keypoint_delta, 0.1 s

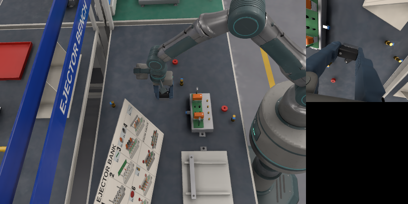R -36 1100 774, -1 100 0, -100 -1 3, 43. Base. Camera 1227, -5 83 56, 100 6 0

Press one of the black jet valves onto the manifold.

R554500484494500499514501497 B500500500
